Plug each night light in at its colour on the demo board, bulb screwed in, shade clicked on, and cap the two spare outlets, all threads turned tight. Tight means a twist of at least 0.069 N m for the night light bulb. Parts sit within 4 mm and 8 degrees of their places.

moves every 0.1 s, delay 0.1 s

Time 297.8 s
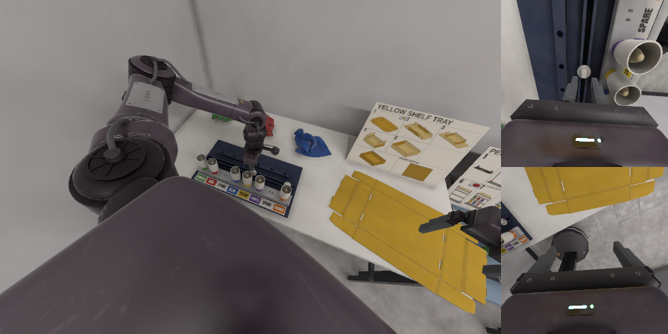C557 R608604260500600500572500430110e605515187 L500667354500600500460500408025e438558344 E544557

L499503499
hold
hold
hold
L500503499
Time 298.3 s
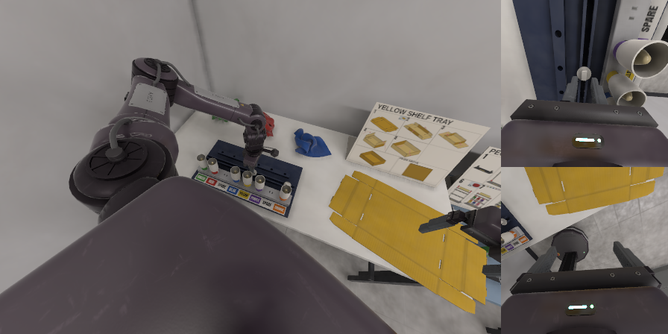C557 R608604260500600500572500430110e605515187 L500668354500600500460500408025e438558344 E544557

L500508499
L500513500
L500515499
L499513499
L499508499
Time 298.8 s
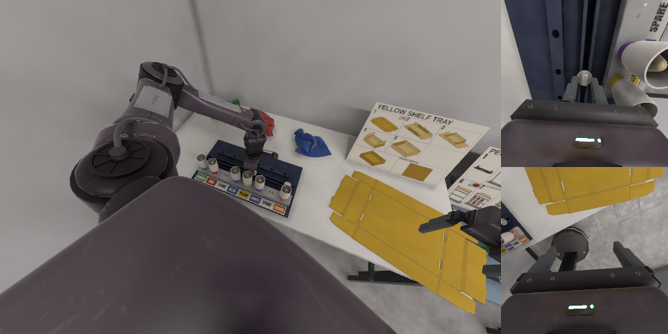C557 R608604260500600500572500430110e605515187 L500675354500600500460500408025e441561345 E544557

L499503499
hold
L500499499500500500475
hold
hold
hold
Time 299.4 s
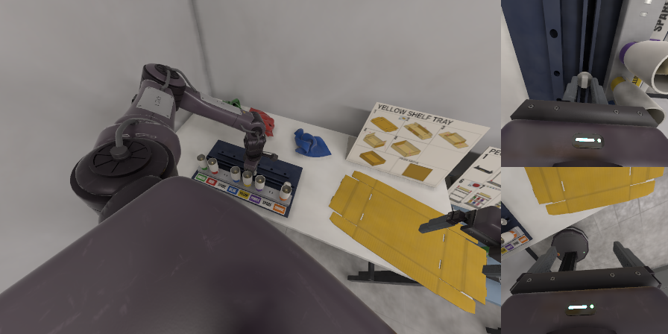C557 R608604260500600500572500430110e605515187 L500676354500600500460500408025e441561345 E544557

hold
hold
hold
hold
L499494499e501495501
L499487499
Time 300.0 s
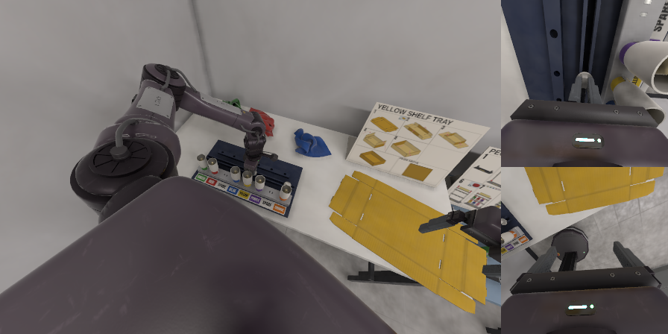C557 R608604260500600500572500430110e605515187 L500675354500600500460500408011e441561345 E544557

L500476499
L499466499
L497457499
L493453497
L485458496
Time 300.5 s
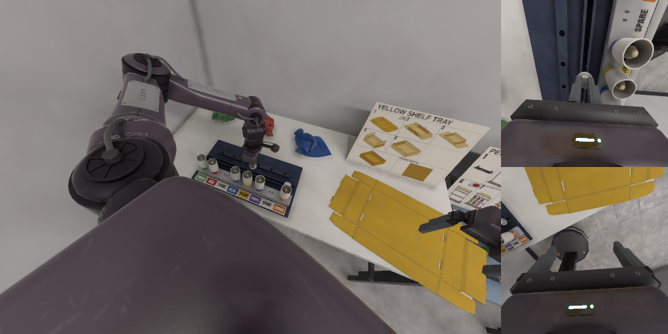C557 R608604260500600500572500430110e605515187 L498656354500600500460500408011e432554343 E544557

L476469496
L466482495
L459492493
L456499493
L458504493
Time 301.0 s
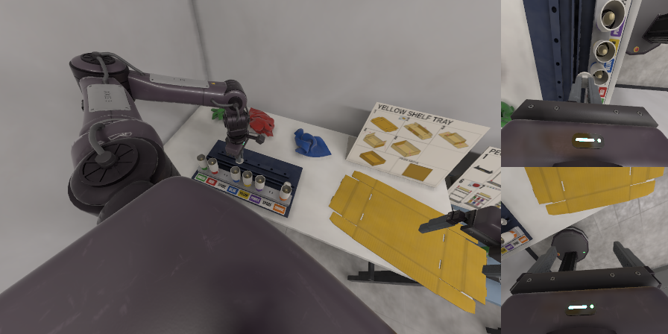C557 R608604260500600500572500430110e605515187 L482647352500600500460500408011e418552336 E544557

L465515494
L474525495
L483533497
L490535498
L496529498
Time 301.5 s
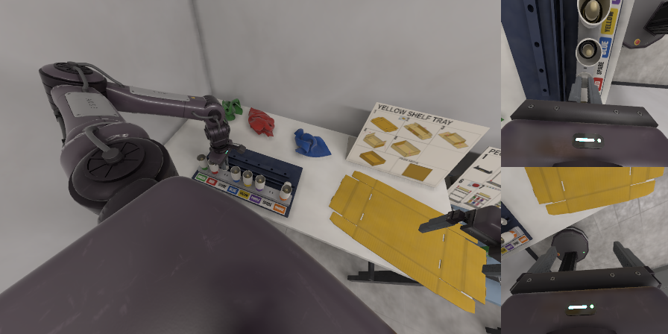C557 R608604260500600500572500430110e606515188 L467660350500600499460499408011e407552328 E544557

L499521498
L499513498
L499507499
L500502499
hold
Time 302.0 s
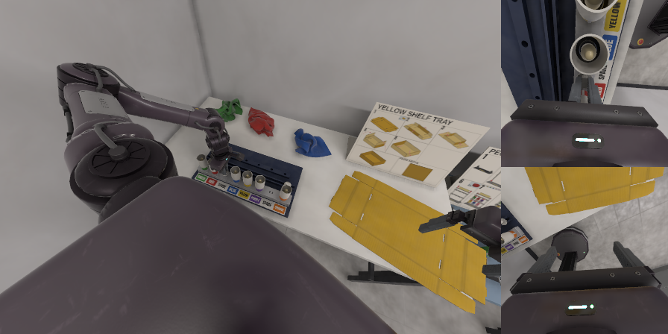C557 R608604260500600500572500430110e605515188 L467669350500600500460500408011e411554330 E544557

hold
L500500499
L500503499
L500505498
L500505498
L500504499
L500504499
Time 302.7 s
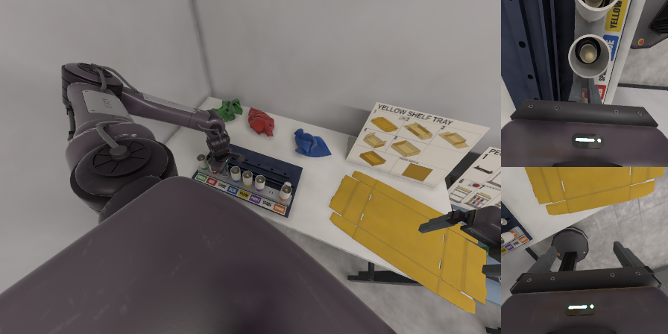C557 R608604260500600500572500430110e605515188 L467671350500600500460500408011e412554331 E544557

L500504499
L500504499
L500505499
L500505499
L500505498e507500506
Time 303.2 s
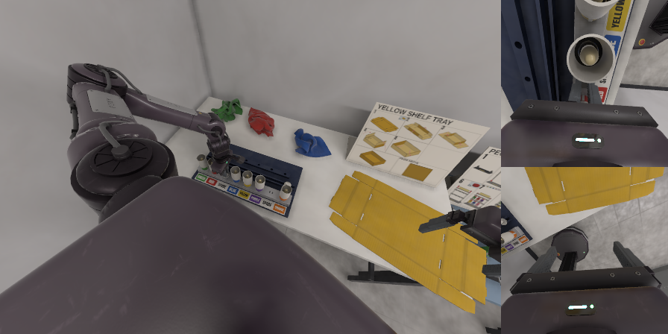C557 R608604260500600500572500430110e605515188 L467674350500600500460500408011e413555332 E544557

L500508499
L500509499
hold
L500507499
L500505499
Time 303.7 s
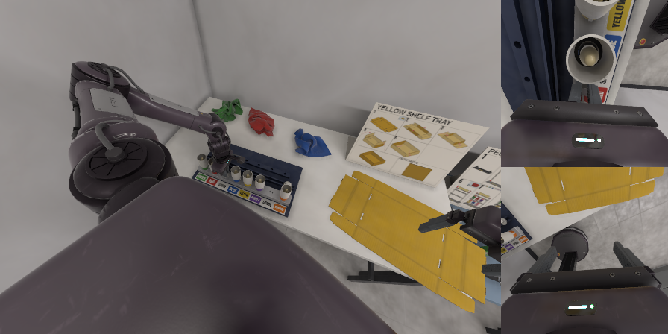C557 R608604260500600500572500430110e606516189 L467674351500600500460500408011e414555334 E544557

L500502499
L500499499
L500498499
hold
hold
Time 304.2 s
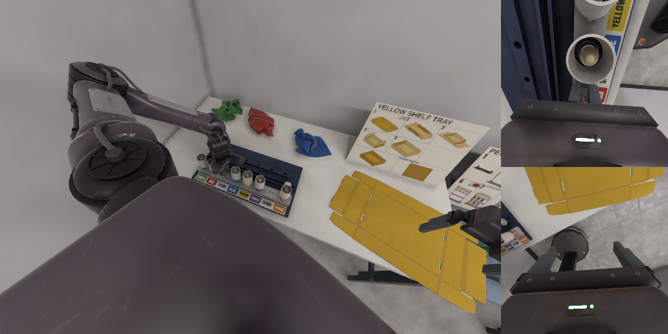C557 R608604260500600500572500430110e605515188 L467674350500600500460500408011e413554332 E544557

hold
hold
L500498499500500500514
hold
hold
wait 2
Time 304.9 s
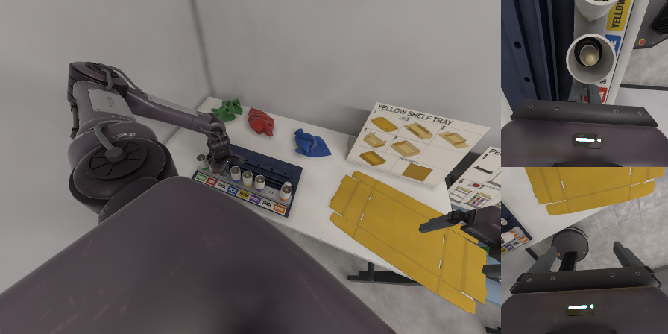C557 R608604260500600500572500430110e605515188 L467674350500600500460500408024e413554332 E544557

hold
L500497498
L500491498
L501482499
L503471498
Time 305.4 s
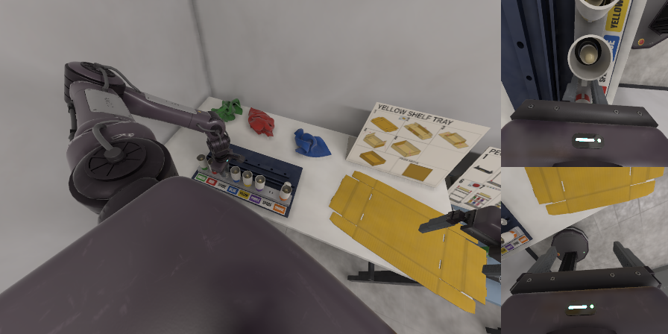C557 R608604260500600500572500430110e605515188 L467670350500600500460500408025e411554331 E544557

L507463497
L514460496
L523467495
L531481494
L540491493
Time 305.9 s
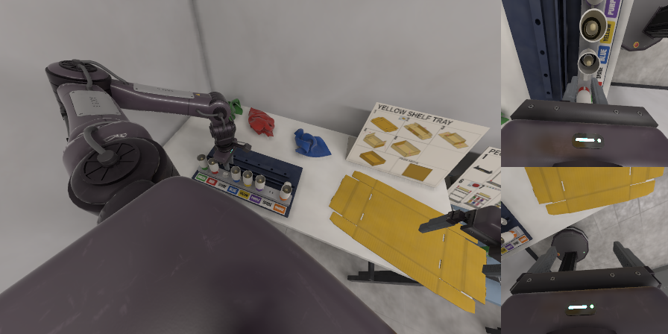C557 R608604260500600500572500430110e606515188 L475653349500600500460500408025e410552330 E544557

L548497491
L553499489e552500529
L554499489e554499525
L554499490e555500520
L553499489e556502515
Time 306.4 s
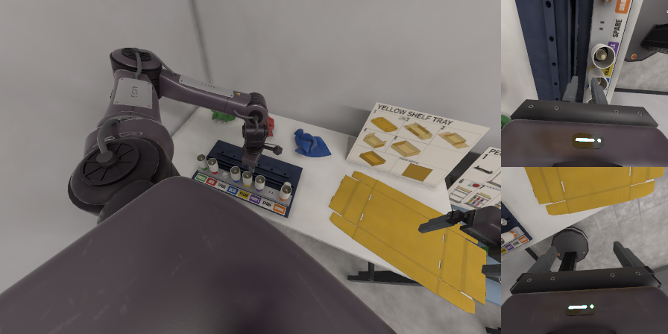C557 R608604260500600500572500430110e605515188 L505652343500600500460499408025e438553345 E544557

L553499489e555503510
L553499490e556504505
Re500501503 L549502491e551504501
L542507492
L531516493
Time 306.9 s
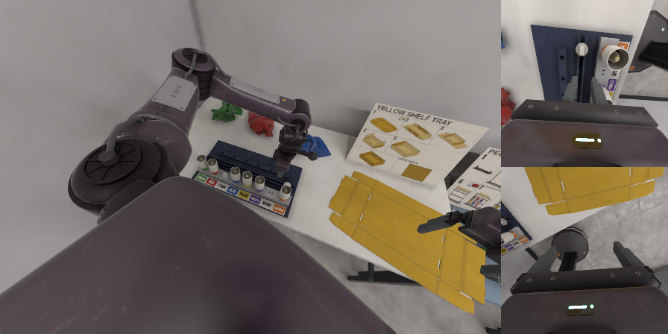C557 R608605259500600500572500430110e605515188 L531653339499600500460499408025e461554347 E544557

L521525496
L511529498
L505525499
L501518499
L499510499
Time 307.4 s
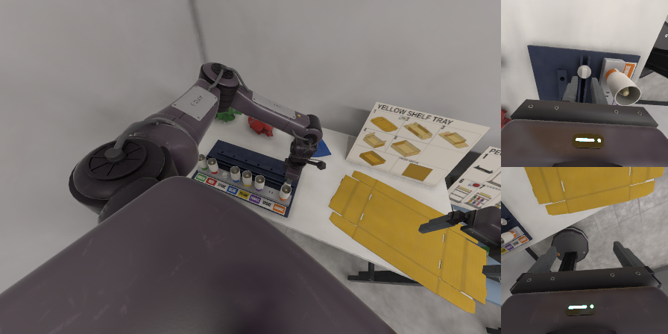C557 R608604259500600500572500430110e605515187 L540666337500600500460499408025e475561345 E544557

L498505499
hold
L499500500
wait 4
L498499500
hold
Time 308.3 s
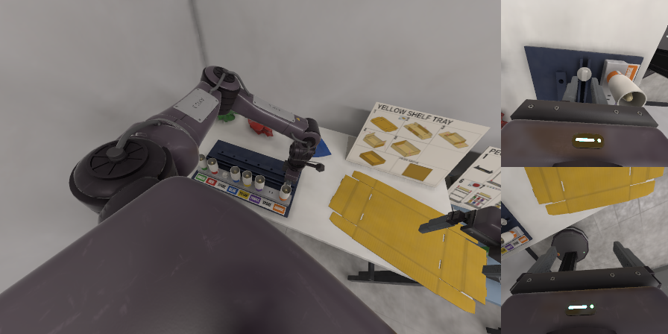C557 R608604260500600500572500430110e605515187 L540668337500600500460500408025e475563344 E544557

hold
hold
L499504500
L499508500
L499513499
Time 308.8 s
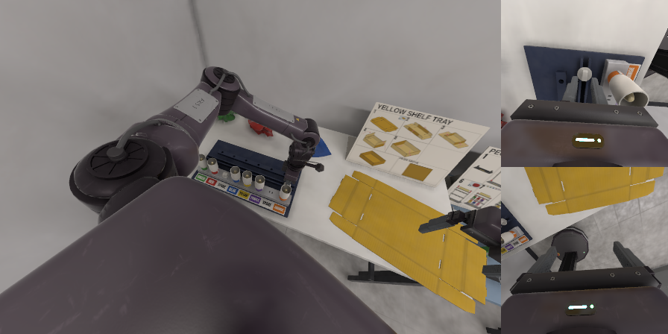C557 R608604260500600500572500430110e605515187 L539670337500600500460500408025e475563345 E544557

L499516499
L499513500
L499508499
hold
L499500499
